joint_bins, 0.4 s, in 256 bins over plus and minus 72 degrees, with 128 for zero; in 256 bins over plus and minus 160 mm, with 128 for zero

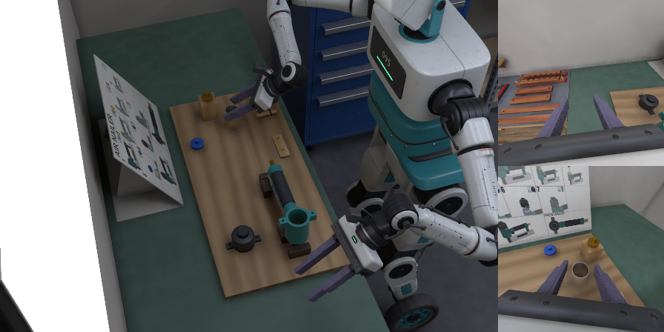R joints 87 38 -105 121 -144 99 116, 518 -224 93, 64 -38 -67, -50 -86 1, 64. L joints 9 63 20 113 59 -77 -166, 531 491 234, 77 4 -64, 6 -100 0, 60. Torso joints 392. Base. Camera 817 1167 1487, -16 -63 -76, -96 27 -3

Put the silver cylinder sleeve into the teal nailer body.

128 128 128 128 128 128 128 9 128 128 128 128 128 128 128 120 128 128 128 128
